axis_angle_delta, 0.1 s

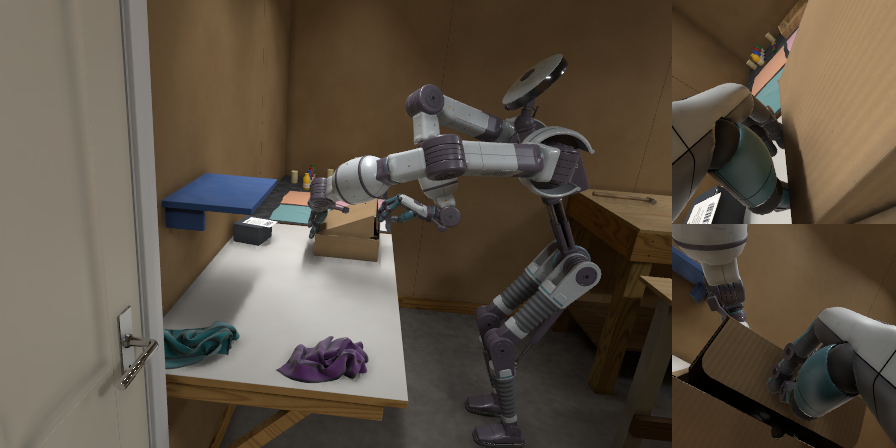R 618 92 974, 83 -4 -55, 55 -3 83, 0, tips 20 59 148, 35 57 152, 4 62 153. L 879 107 909, 26 -21 -94, -2 98 -22, 48, tips 22 -24 154, 30 -92 155, 6 -92 155. Base. Camera 715 1820 1509, 4 -95 -32, -100 -7 7

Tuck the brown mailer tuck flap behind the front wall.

right position: 0.2 0.0 -0.2; rotation: 0.01 1.00 0.03 0.6; gripper: 0.0; thumb: -0.1 -0.8 0.3; index: -0.2 0.7 0.3; middle: 0.0 0.2 0.1
left position: -0.1 0.0 -0.2; rotation: -0.48 -0.17 0.86 0.5; gripper: 4.7; thumb: 0.2 -0.1 -0.1; index: 0.0 0.0 0.0; middle: 0.0 0.1 0.0
base: 0.0 0.0 0.0
